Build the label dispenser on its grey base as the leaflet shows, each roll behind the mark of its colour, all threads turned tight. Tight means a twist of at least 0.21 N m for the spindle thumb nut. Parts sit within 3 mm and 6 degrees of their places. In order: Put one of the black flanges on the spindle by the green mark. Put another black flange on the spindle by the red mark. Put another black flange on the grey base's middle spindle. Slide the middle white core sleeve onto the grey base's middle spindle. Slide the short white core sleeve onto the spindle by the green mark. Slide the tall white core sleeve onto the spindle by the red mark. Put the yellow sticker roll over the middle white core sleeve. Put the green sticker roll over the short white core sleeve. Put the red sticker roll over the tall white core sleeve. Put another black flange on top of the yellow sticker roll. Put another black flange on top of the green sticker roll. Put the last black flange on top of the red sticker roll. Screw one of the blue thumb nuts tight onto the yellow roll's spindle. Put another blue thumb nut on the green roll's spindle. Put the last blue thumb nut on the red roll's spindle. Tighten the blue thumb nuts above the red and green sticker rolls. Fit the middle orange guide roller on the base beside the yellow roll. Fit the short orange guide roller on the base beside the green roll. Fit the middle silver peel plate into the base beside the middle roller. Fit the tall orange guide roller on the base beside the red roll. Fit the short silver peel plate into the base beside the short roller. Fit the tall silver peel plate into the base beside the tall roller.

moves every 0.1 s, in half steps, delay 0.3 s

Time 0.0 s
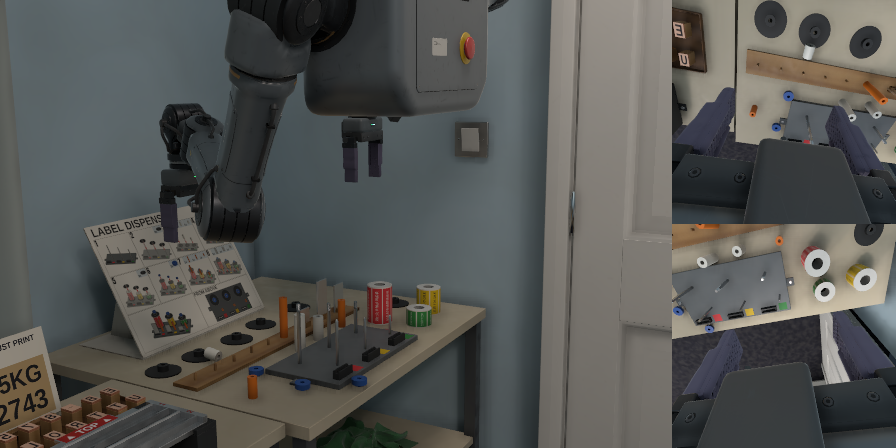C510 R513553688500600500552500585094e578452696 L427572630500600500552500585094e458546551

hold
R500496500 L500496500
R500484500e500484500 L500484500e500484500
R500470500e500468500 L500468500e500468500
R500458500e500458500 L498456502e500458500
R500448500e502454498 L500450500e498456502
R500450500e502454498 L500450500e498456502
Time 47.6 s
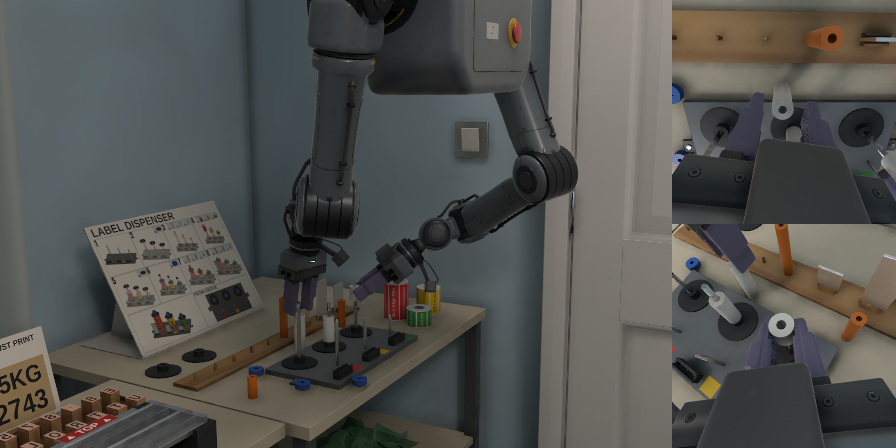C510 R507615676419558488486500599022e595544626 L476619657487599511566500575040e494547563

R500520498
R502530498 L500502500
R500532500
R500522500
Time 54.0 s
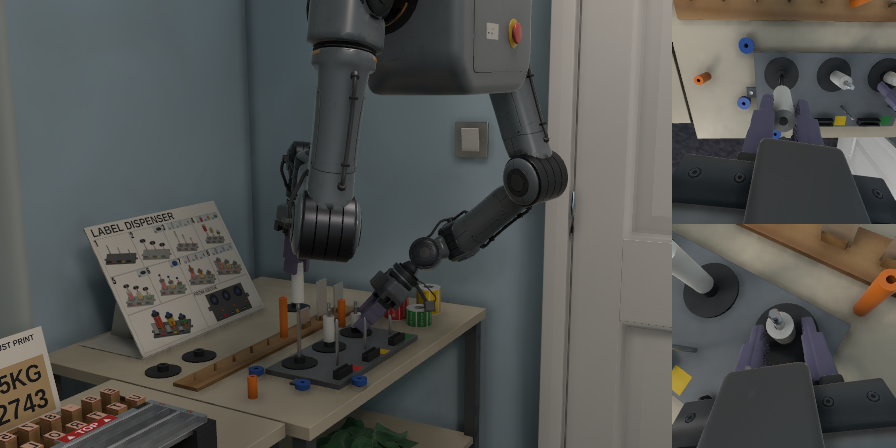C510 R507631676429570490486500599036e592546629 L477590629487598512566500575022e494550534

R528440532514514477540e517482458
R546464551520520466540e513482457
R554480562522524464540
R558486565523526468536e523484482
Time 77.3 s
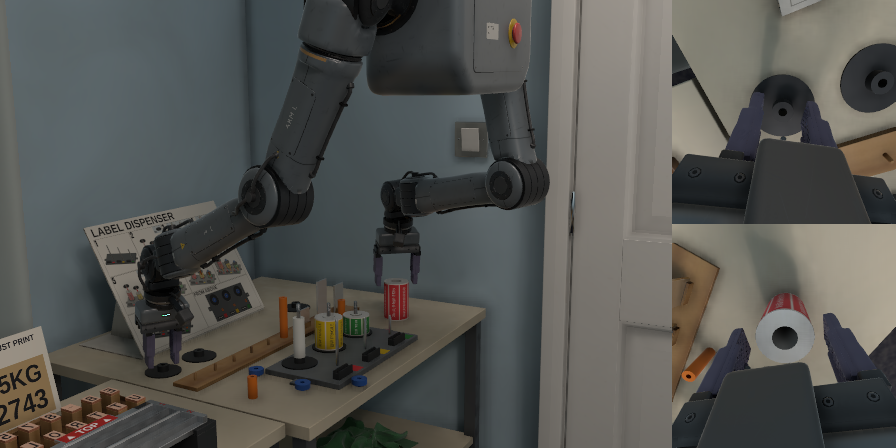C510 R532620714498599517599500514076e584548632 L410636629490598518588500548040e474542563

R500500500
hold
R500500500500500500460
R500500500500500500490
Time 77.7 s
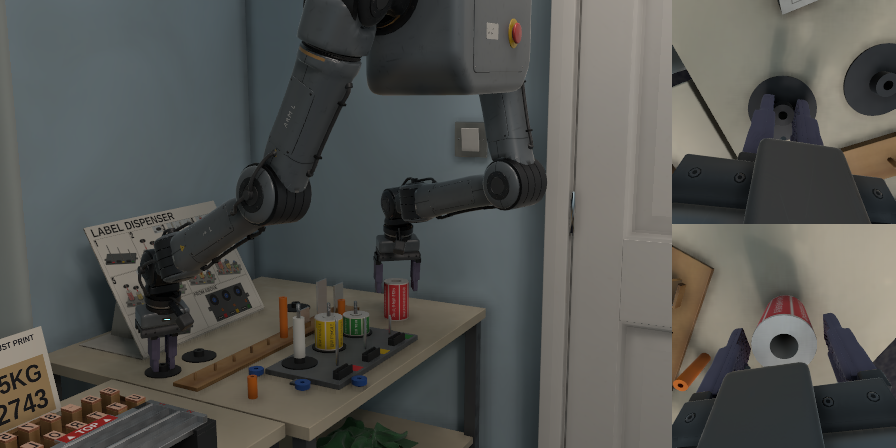C510 R532623714498599517599500514068e583548632 L410637629490598518588500548021e473542564

R500500500500500500490
R500500500500500500490
hold
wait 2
R500480500
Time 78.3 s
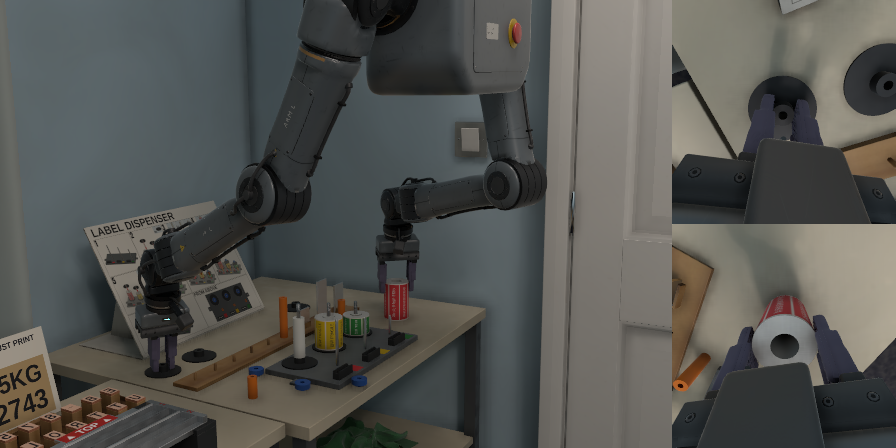C510 R532623714498599517599500514057e583548632 L410637629490598518588500548021e473542564

R497458496500498500500
R487438482500494500500
R477426463500488500500
R464434443500484500500
R453450429498480498500
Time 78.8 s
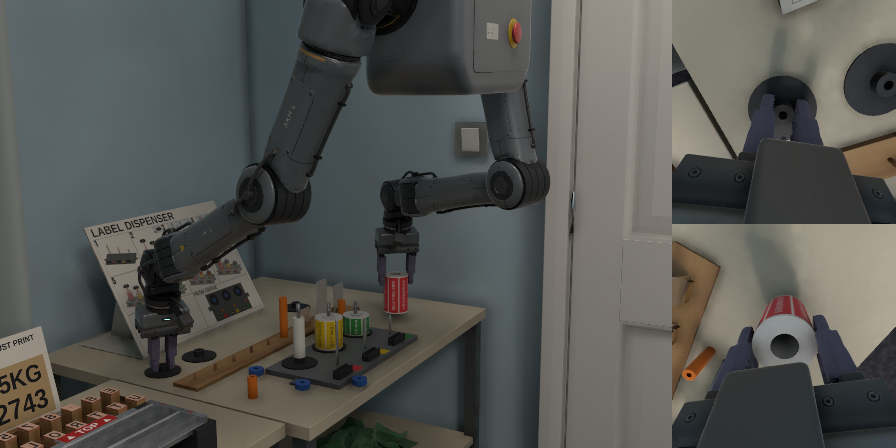C510 R531616713498599517599500515057e584548632 L410637629490598518588500548021e473542564

R449462420498476498500
R447466418498474500500
R447468418498476500500
R445468418498476500500
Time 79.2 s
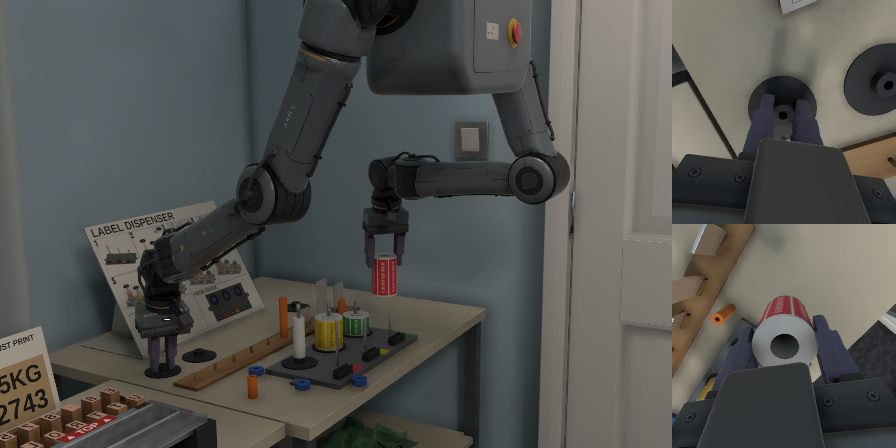C510 R523603700496599516596499529057e595546636 L410637629490598518588500548021e473542564

R445468418498476500500
R445470418498476500500
R445470420498474500500
R445468418498474500500
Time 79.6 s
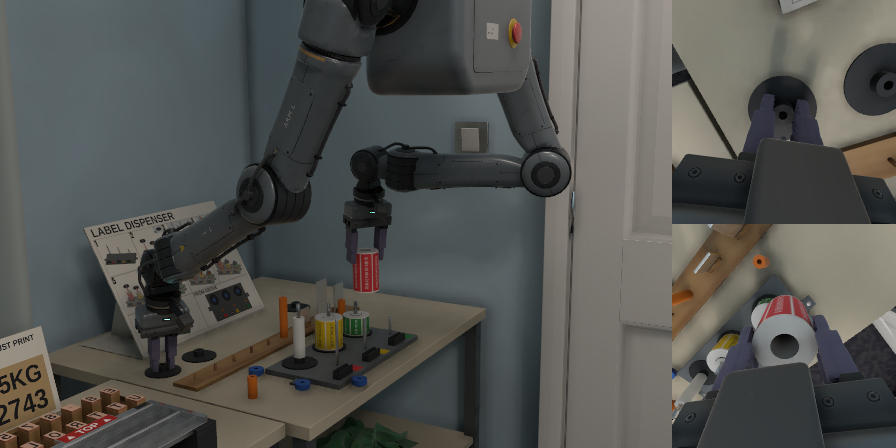C510 R510595679493599514588499548057e601544652 L410637629490598518588500548021e473542564

R445466418500476502500
R445466420500476502500
R445468420500476500500
R443468417500476500500
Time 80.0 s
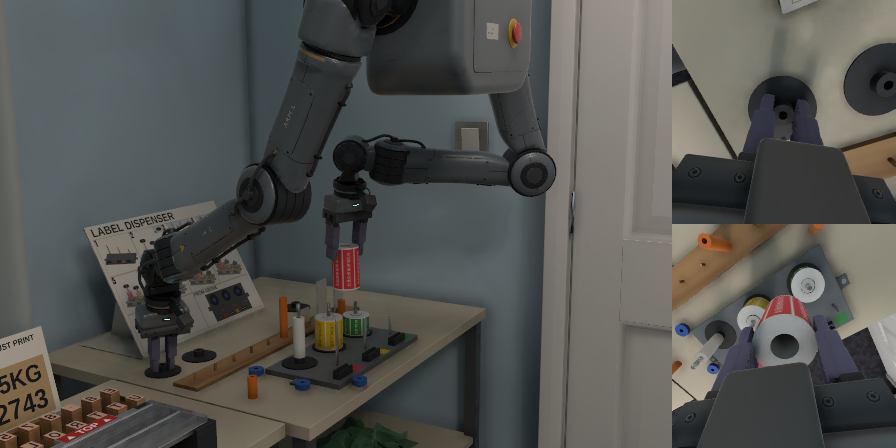C510 R498589661491599512577499564057e593546663 L410637629490598518588500548021e473542564

R443470417500474502500
R445474418498476502500
R450494426498478502500
R458518436500480500500
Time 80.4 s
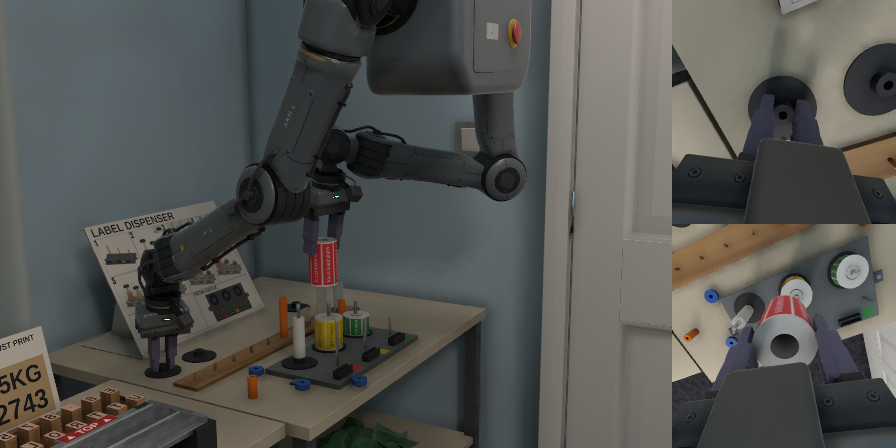C510 R486582643488599511564499577057e577549664 L410637629490598518588500548021e473542564

R475548460500488500500
R491566483
R502558500
R502536502
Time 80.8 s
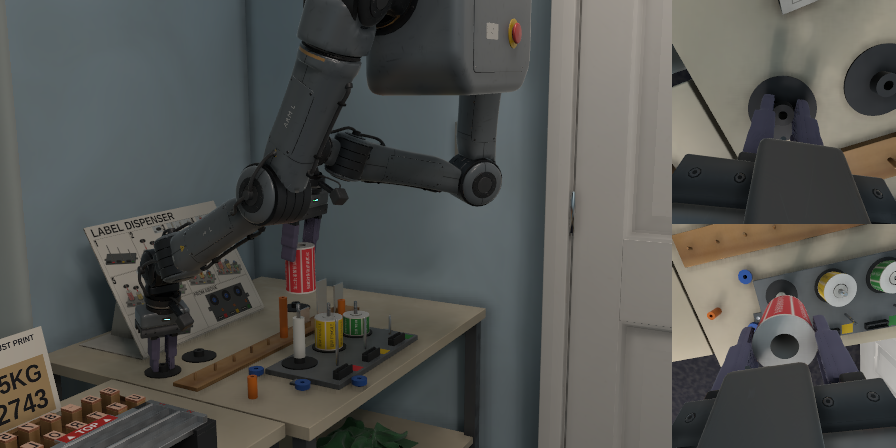C510 R477586629486599509553500585057e567550659 L410637629490598518588500548021e473542564

R500516502
hold
hold
hold
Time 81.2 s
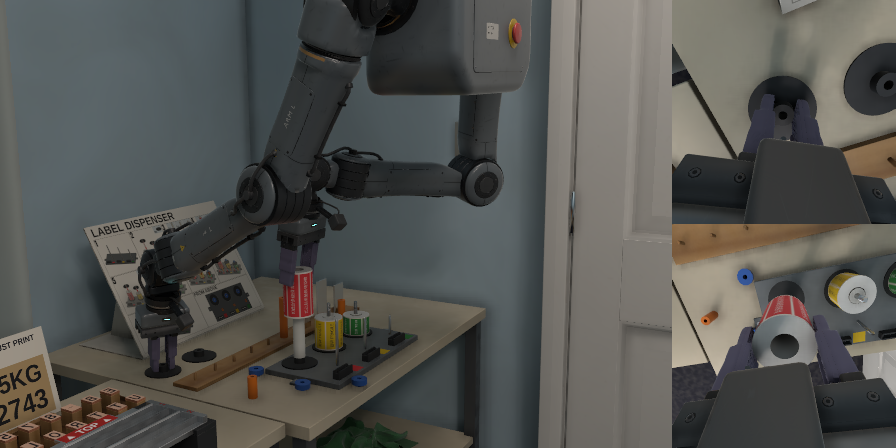C510 R477595629486599509553500585057e568550659 L410637629490598518588500548021e473542564

R500508500
R500516500
R502516500
R500510500
R500504500500498500500
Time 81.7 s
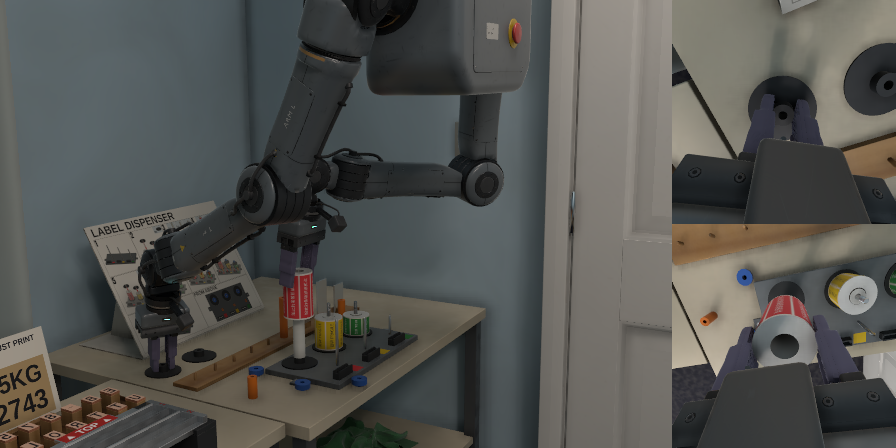C510 R477596629486599509553500585057e568550659 L410637629490598518588500548021e473542564

hold
hold
R500518500
R500542500
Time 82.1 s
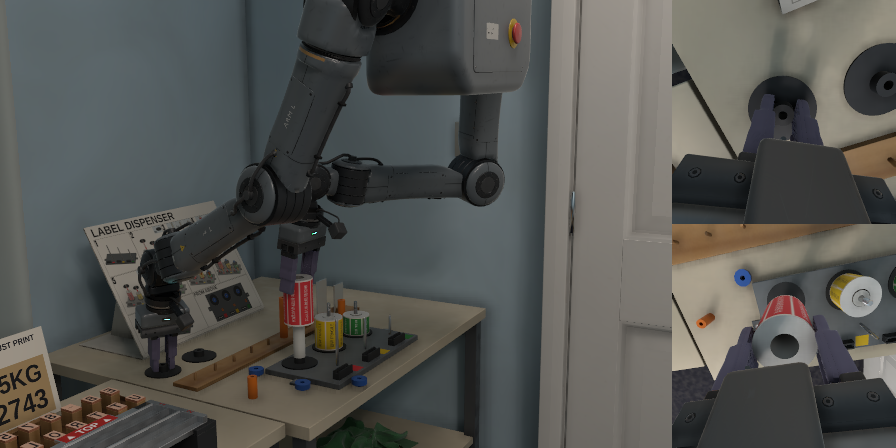C510 R478598629486599509552500585057e569550659 L410637629490598518588500548021e473542564

R500564500
R500574500
R502566498
R502548500
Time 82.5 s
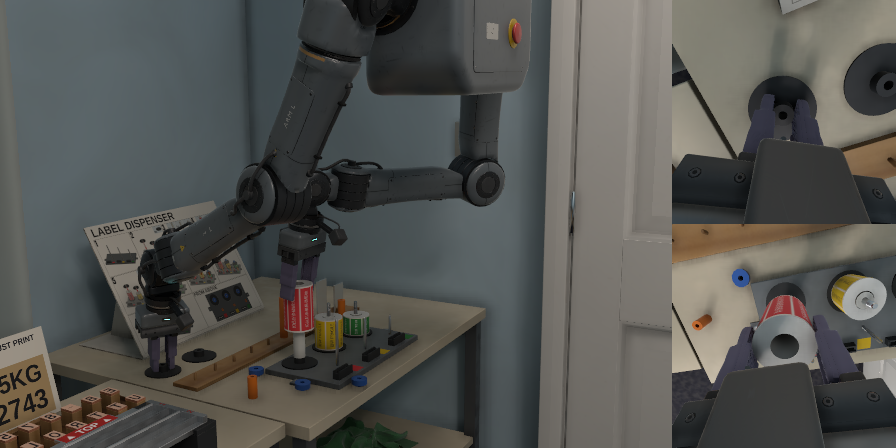C510 R477605629486599509552500585057e569550659 L410637629490598518588500548021e473542564

R500528500
R502522502
R502522502
hold
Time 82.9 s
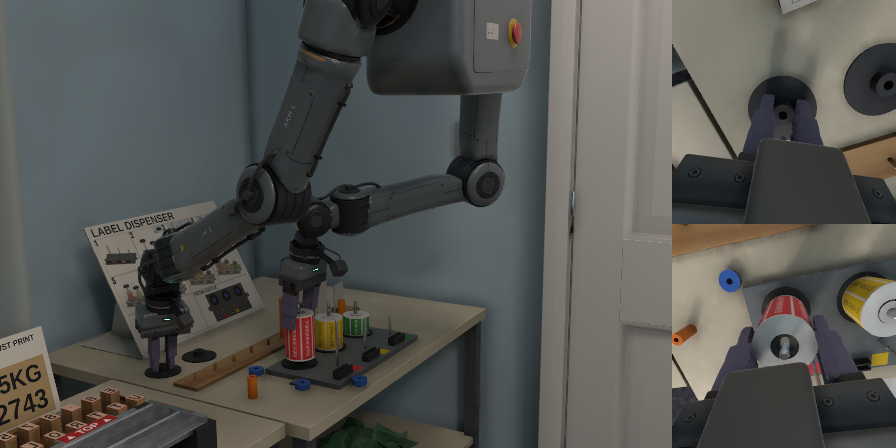C510 R477616629486599509552500585057e568550658 L410637629490598518588500548021e473542564

hold
hold
hold
hold
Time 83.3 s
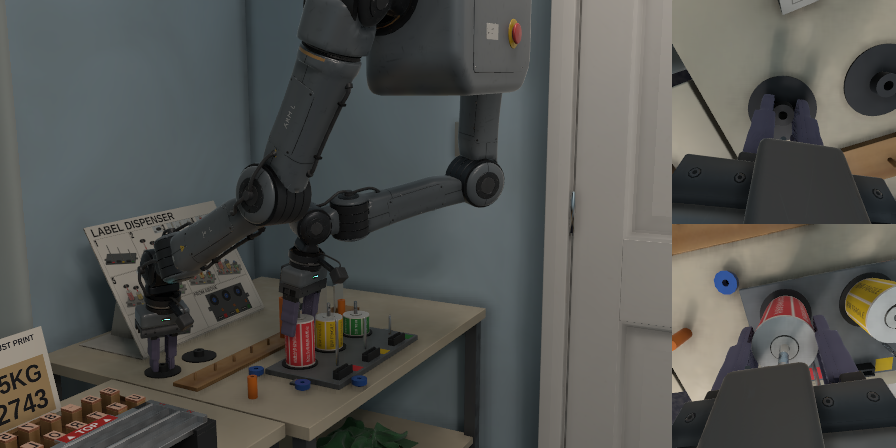C510 R478619629486599509552500585057e568550658 L410637629490598518588500548021e473542564

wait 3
R500498500500500500513
hold
hold
R500500500
hold
hold
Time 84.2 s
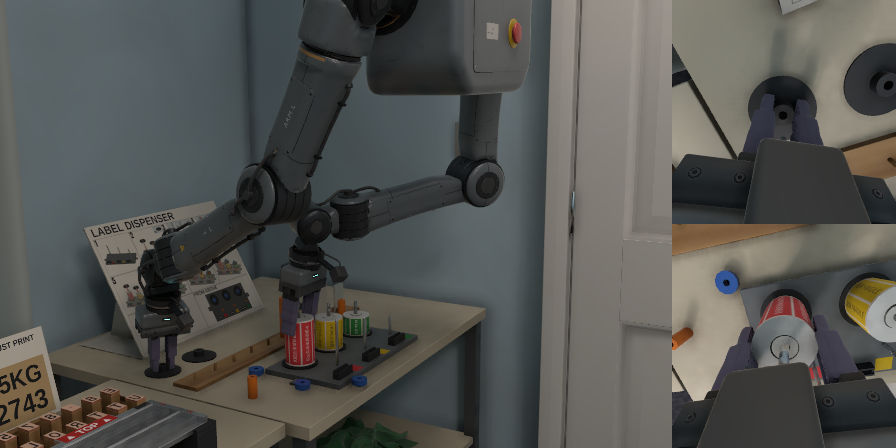C510 R478619629486599509552500585057e568550658 L410637629490598518588500548021e473542564

R500490500
R500470500
R501446504500502500500
R500424510
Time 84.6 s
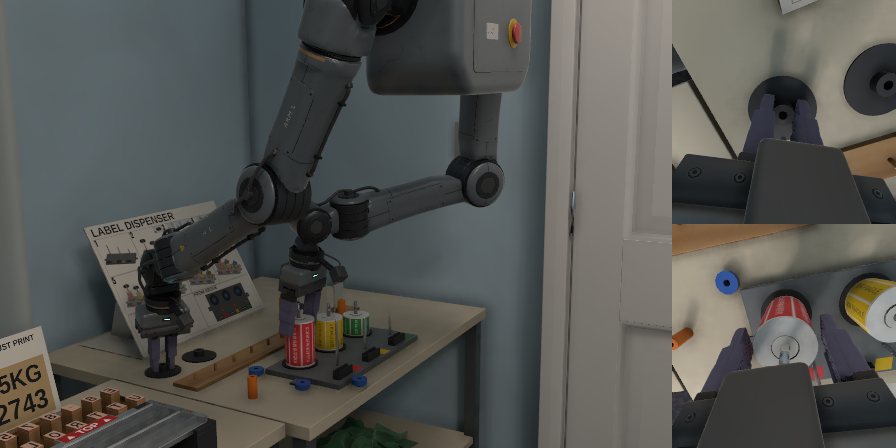C510 R477618629486599509552500585070e568550658 L410637629490598518588500548021e473542564

R498428535502506500470 L500492500
R496454570502512500500 L502474500
R495484596500518500500 L516454507500502500500
R494504603500520500500 L541438513500504500500
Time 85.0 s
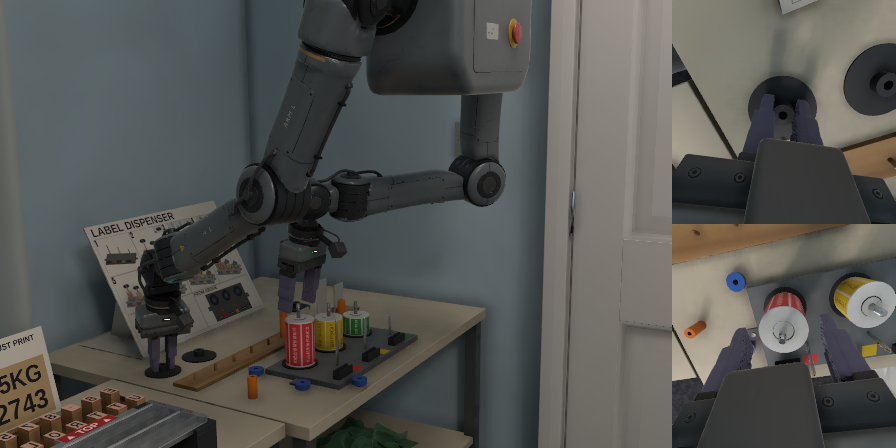C510 R477605631486599509553500585070e569550659 L410637629490598518588500548021e473542564

R494514603502520500500 L566436519500504500500
R494518605502520500500 L581448524500504500500
R495516607502520500500 L588460529500506500500
R494516605502518502500 L592466528500506498500
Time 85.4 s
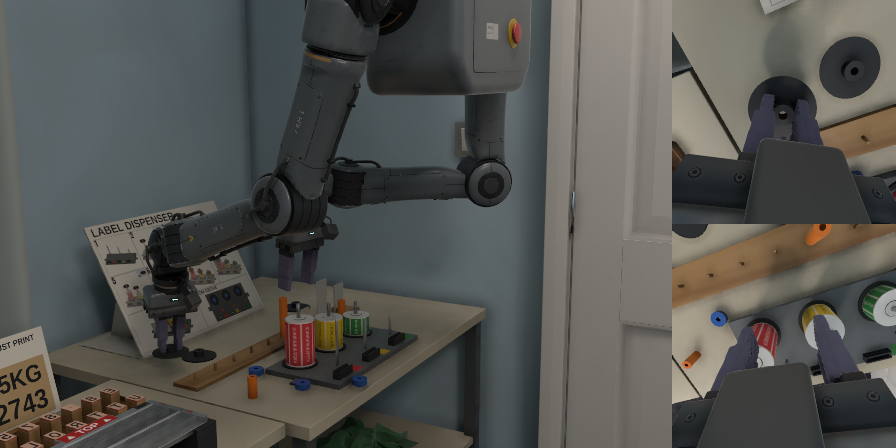C510 R476602651487599511564500577051e573550658 L416626631490598519589500546021e480545560

R492516605502518502500 L594468526500506498500
R492516605502520500500 L594468528500506500500
R492516605502520502500 L592466528500506500500
R494516603502520502500 L590466529500506500500
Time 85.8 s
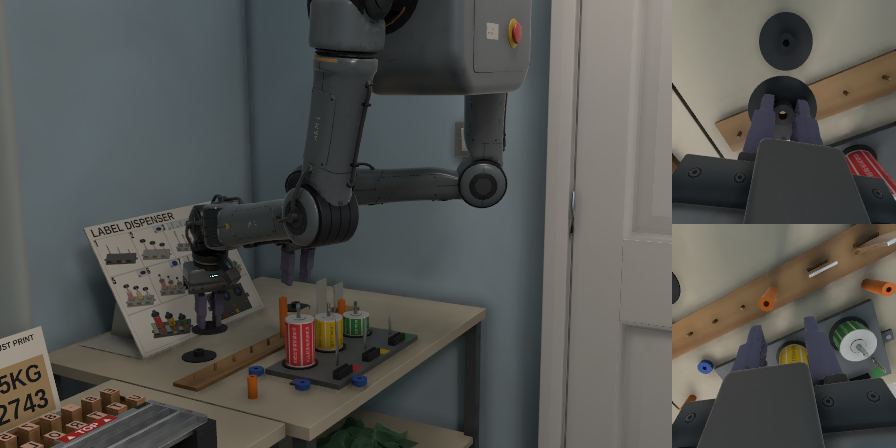C510 R475607678489599513576499565040e570550656 L438616637491598519591500542021e494549554

R494516603502520502500 L592468526500506500500
R492514605502520502500 L592468526500506498500
R494514605502518502500 L592466528500506498500
R494516605502518502500 L592466528500506500500
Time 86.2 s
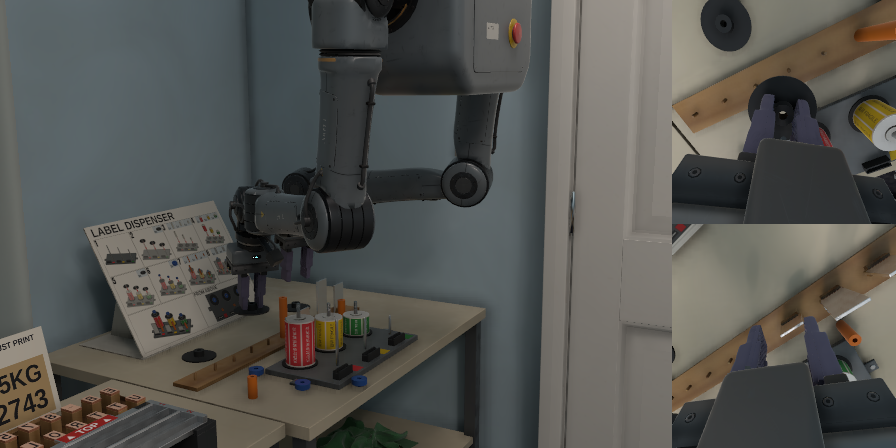C510 R473610701491598516585499553040e562550659 L459609643491598519592501538021e499550550

R494520603502518502500e456480548 L592472526500506500500
R493528599502518502500e455476553 L592480526500506500500
R495546584502516502500 L580502524
R496574556500512502500 L553532515500504498500
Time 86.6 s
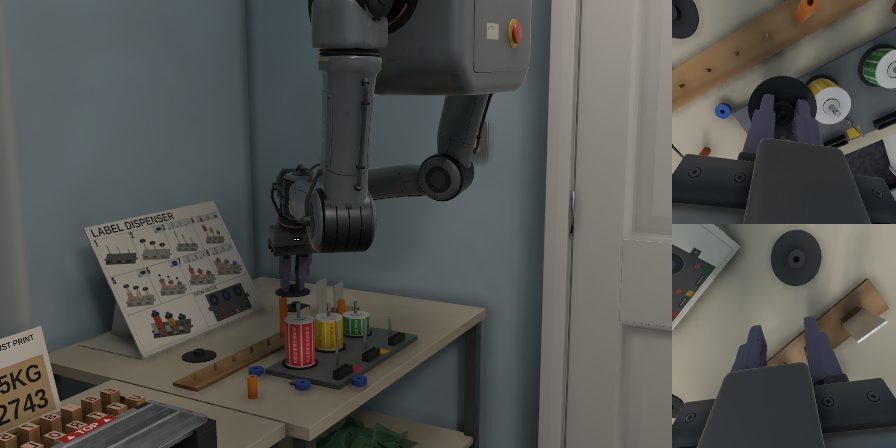C510 R472614721492598518591500542040e555548664 L477602649492598520594500534021e499550549

R499580527 L528544507
R499564508502502500500 L513536502
R500540502 L504520501
R500516498 L500508500
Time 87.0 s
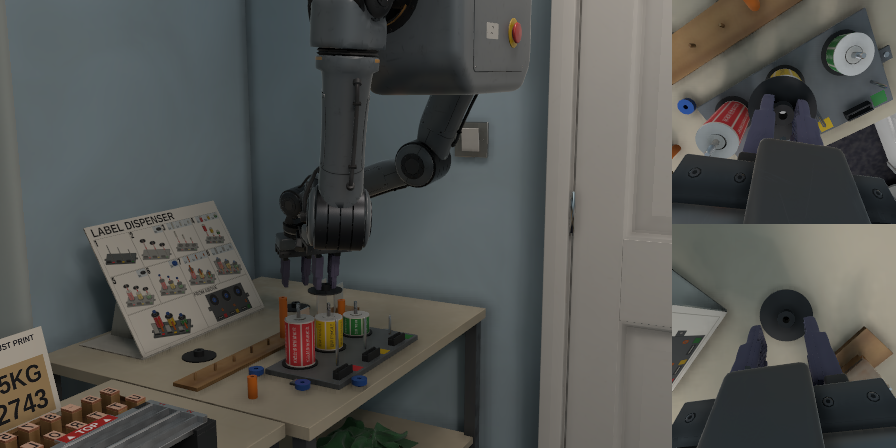C510 R471628737493598519595500532040e541541676 L492606653494598519595500531021e499550552

hold
hold
hold
hold
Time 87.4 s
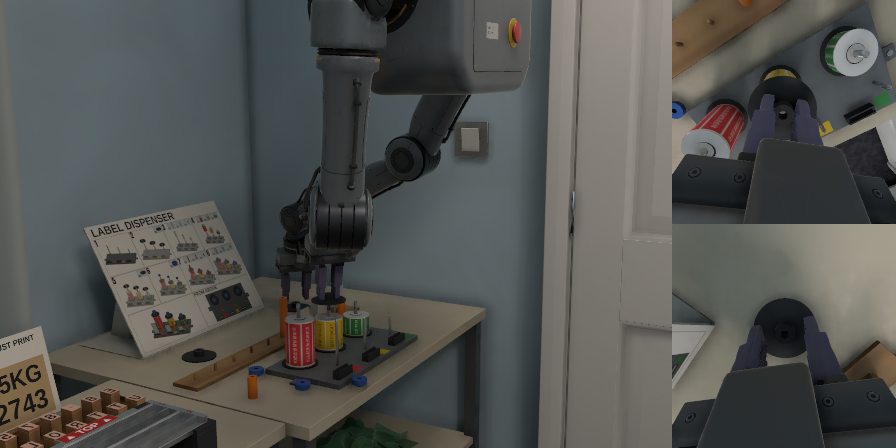C510 R471633737494598520595500531040e539539677 L492609653494598520595500531021e499550552

hold
R500502500
hold
hold
R498500500
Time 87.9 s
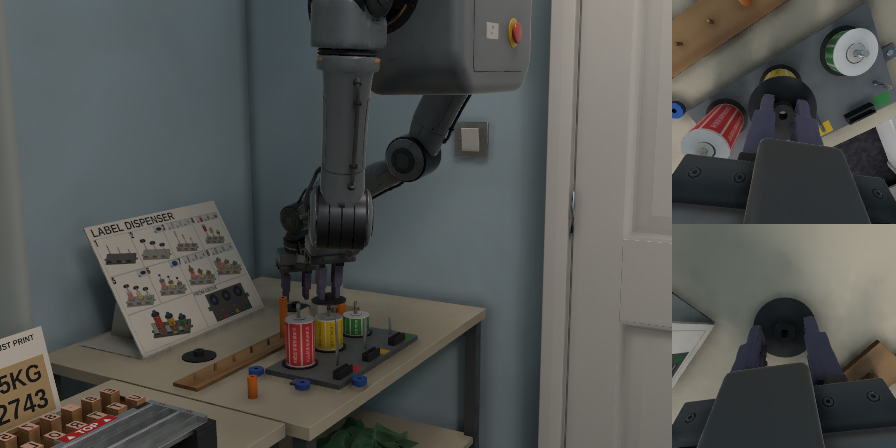C510 R471633737494598520595500532040e539539677 L492609653494598520595500531021e499550552

hold
R498502500 L498502500
R498510500 L498508500
R498518500500500500460 L500516500
R500516498 L502522500
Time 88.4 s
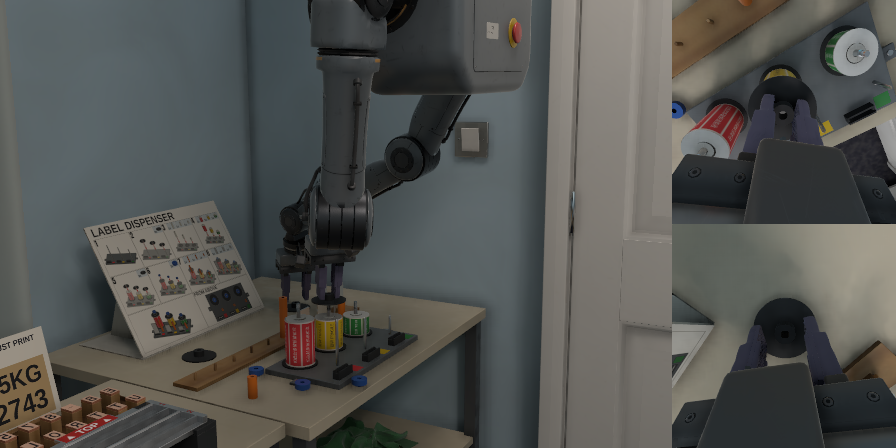C510 R471634737494598520595500532040e538539677 L492609653494598520595500531021e499550552

R502512498 L502524500
L500516500
L496506503
L498508500
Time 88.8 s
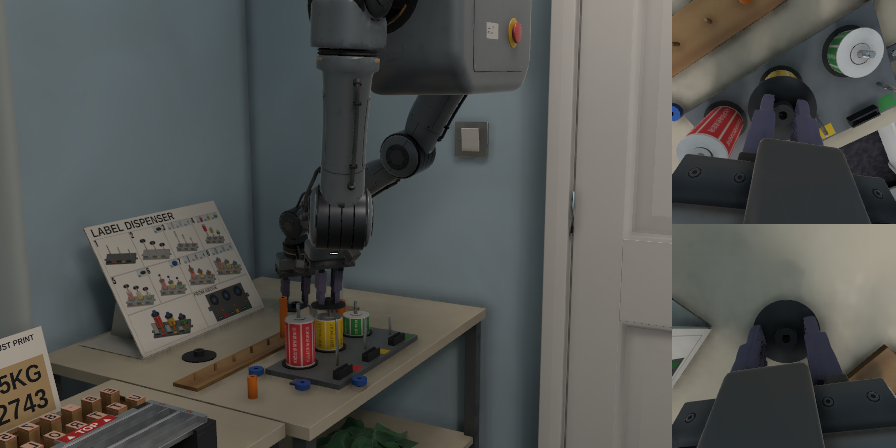C510 R470637737494598520595500532040e536537678 L492613653494598519595500531021e499550552

L500510498
hold
L500502500
hold
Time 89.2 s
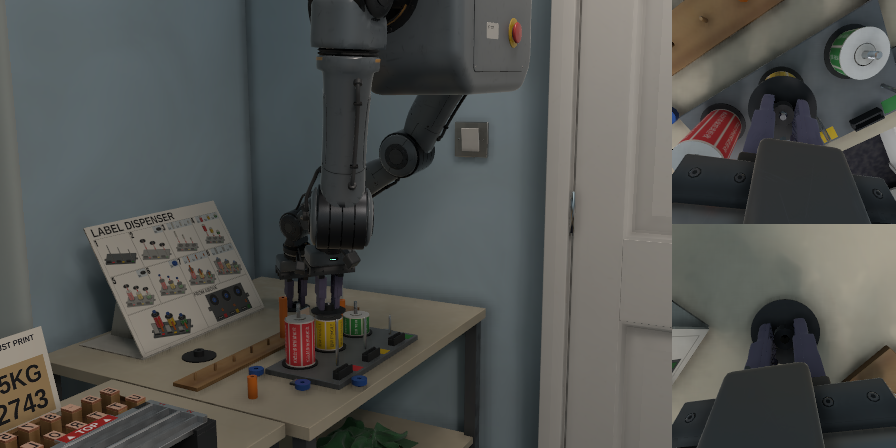C510 R470637737494598520595500532021e536537678 L492615653494598520595500531021e499550553

hold
R500482502 L500504500
R500458500 L500508500500500502513
R501430496 L500508500
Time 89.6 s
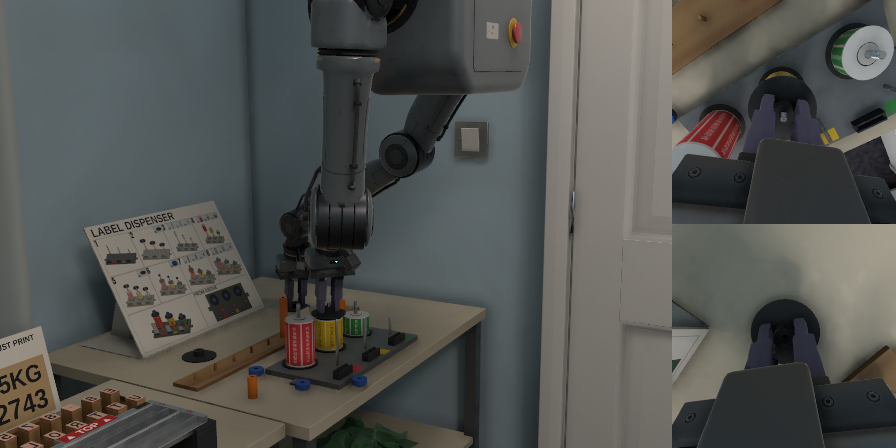C510 R470637737494598520595500532021e536537678 L492616653494598520595500531021e499550553

R506410487500496500500 L500504500500500500500
R520412466500490500500
R536430441498486498500
R545450423498482498500 L502500498
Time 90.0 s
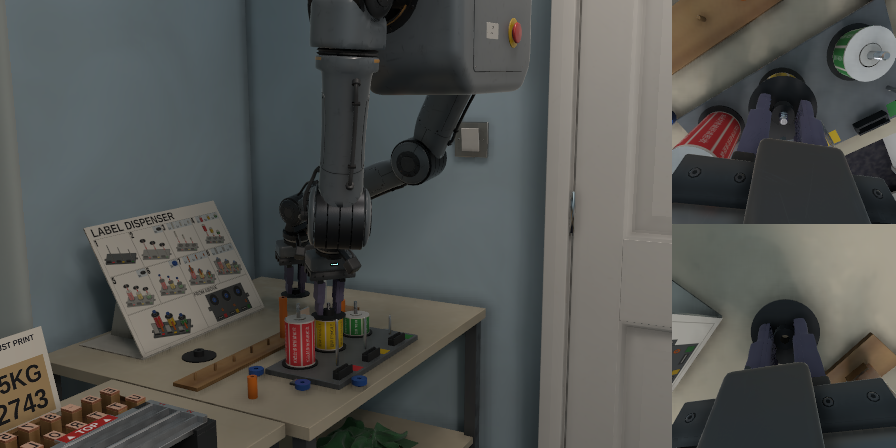C510 R471623736493598520595500533021e545543674 L492617653493598520595500531034e499550553

R548462416500480500500 L500496498
R550468414500478500500 L500482500
R550468414498478498500 L496466499
R550468414498478498500 L475456498
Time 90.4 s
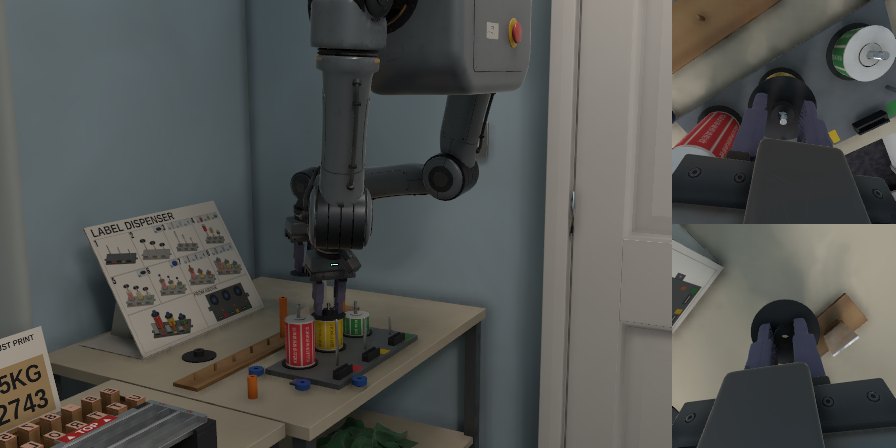C510 R479611723491598519590500543021e557548666 L492617653493598520595500531034e499550553

R550470414500478500500 L449458499500500500506
R550470414500478500500 L426480497
R550470414500480500500 L410506498
R550472414500480500500 L402520497
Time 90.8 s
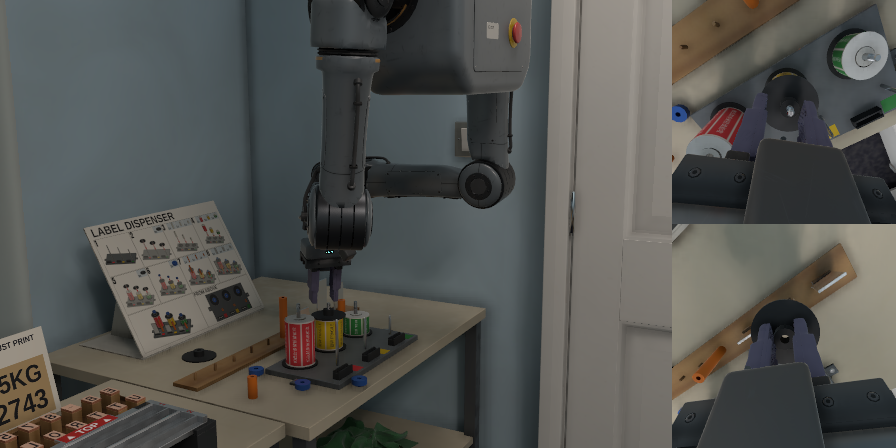C510 R490604704488598517582500557021e573550653 L488610653493598520595500531034e499550552

R548482416500480500500 L402524497
R541512432500482500500 L404526497
R530544450500486500500 L402526497
R514568473 L402526497
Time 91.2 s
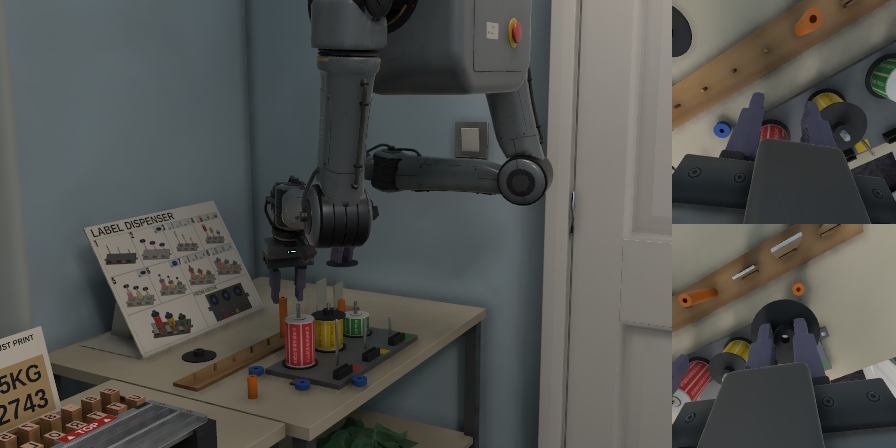C510 R501597685486598515572500569021e591548645 L469611652494598520595500531040e498550554

R505578491e504498524 L404526497
R500562500e495502515 L404528495
R500538500e495502509 L406532494
R500516500e497502505 L416546497
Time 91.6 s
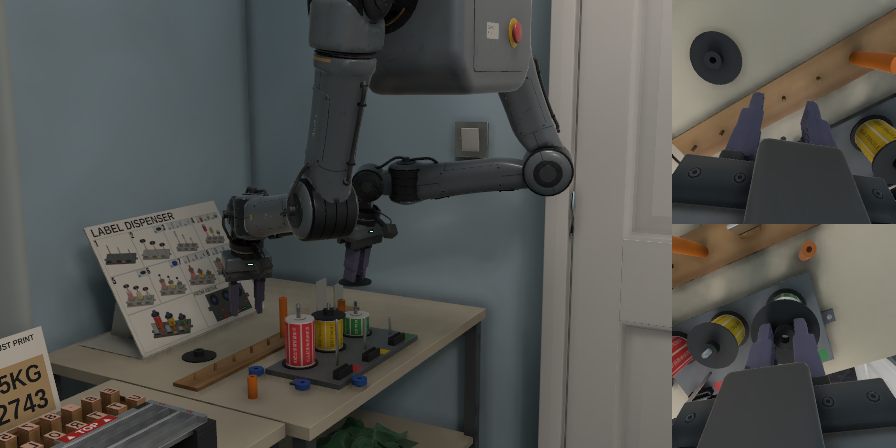C510 R506608676485598514567499575021e603544648 L447617652494598520595500531040e492548560

Re498500502 L431558498
R500500502 L459554499
L486542499
L500524498
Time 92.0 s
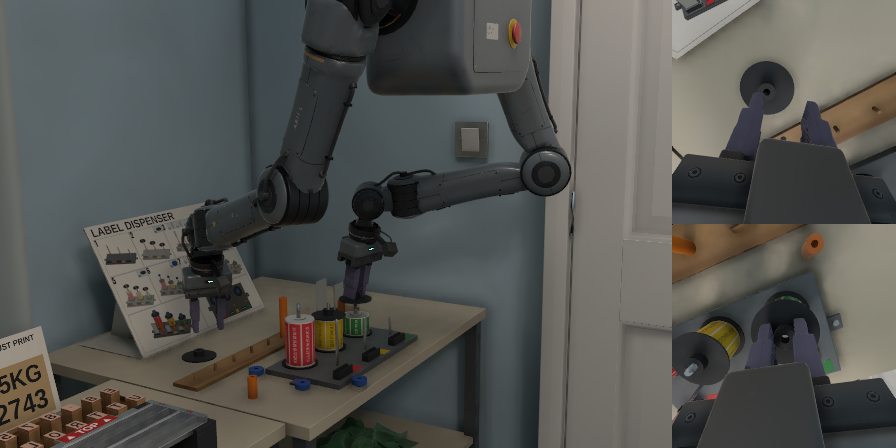C510 R506615676484598514567500575021e602544651 L426628651494598520595500531040e477541571

hold
hold
hold
R500508500 L502512498
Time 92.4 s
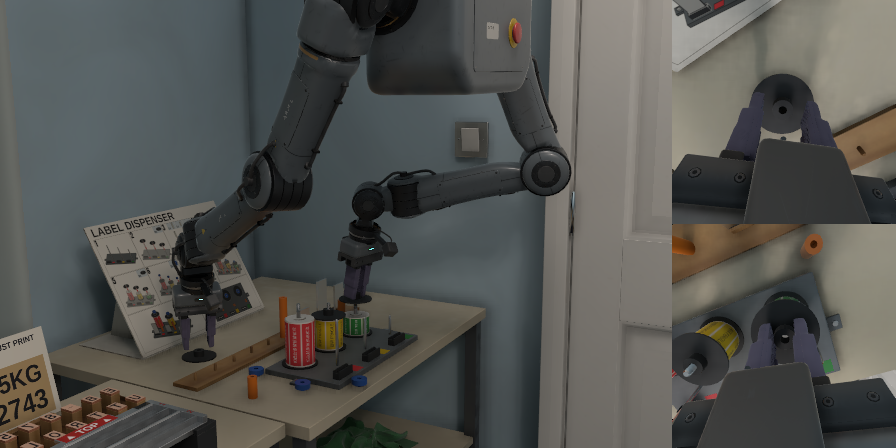C510 R506615676484598514567500575021e602544651 L424633651493598520595500531040e474538574

R500516498 L502520500500500500460
R502522498 L500518500
R502524500 L500512500
R498516500 L500508500
R496506501
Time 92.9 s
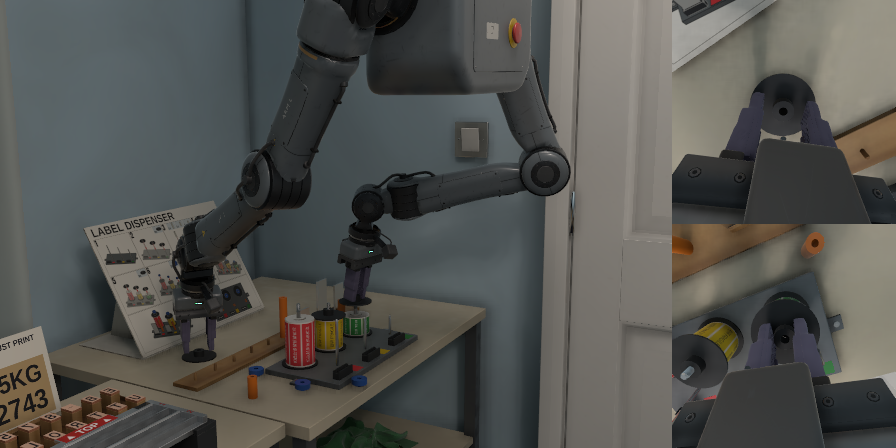C510 R506617676485598514567500575021e602544652 L425636650493598520595500531040e473538575

R498508500
R500510500
hold
hold
